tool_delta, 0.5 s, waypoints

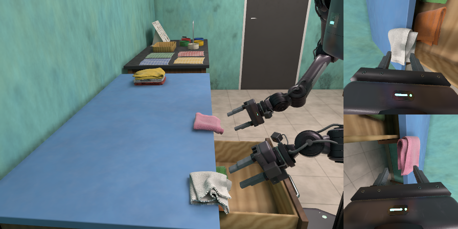R 259 509 1042, -88 45 11, -45 -89 5, 69. L 175 473 601, -83 55 11, 55 83 -7, 52. Base. Camera 1285, -2 41 91, 100 4 0

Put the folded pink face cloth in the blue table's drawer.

R500500500 L502538493510500501518 B500500500
